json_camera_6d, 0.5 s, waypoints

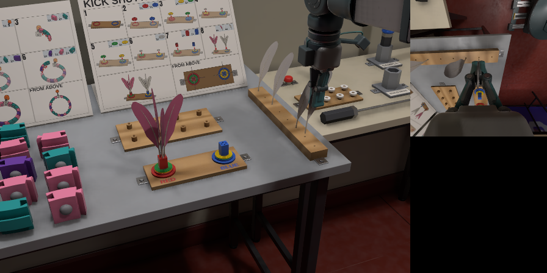R 244 -81 1006, 3 85 53, 33 50 -81, 0. Base. Camera 585, -3 -85 -53
{"arm": {"position": [0.244, -0.081, 1.006], "rotation": [0.945, -0.197, 0.261, 0.325, 0.495, -0.805], "gripper": 0.000}, "base": [0.000, 0.000, 0.000]}

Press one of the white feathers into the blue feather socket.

{"arm": {"position": [0.233, -0.088, 0.997], "rotation": [0.982, -0.123, 0.140, 0.184, 0.517, -0.836], "gripper": 0.000}, "base": [0.000, 0.000, 0.000]}
